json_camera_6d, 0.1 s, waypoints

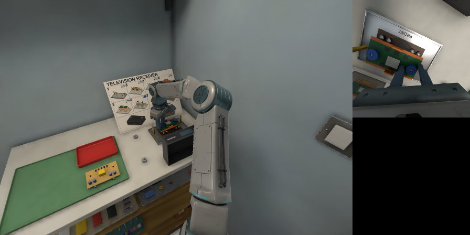R -87 42 895, 1 79 61, -49 53 -69, 34. Base. Camera 1484, 0 -79 -61
{"arm": {"position": [-0.087, 0.042, 0.895], "rotation": [0.873, 0.293, -0.390, -0.488, 0.533, -0.691], "gripper": 0.034}, "base": [0.000, 0.000, 0.000]}

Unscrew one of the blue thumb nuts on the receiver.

{"arm": {"position": [-0.087, 0.042, 0.895], "rotation": [0.670, 0.450, -0.591, -0.743, 0.411, -0.529], "gripper": 0.034}, "base": [0.001, 0.000, 0.000]}
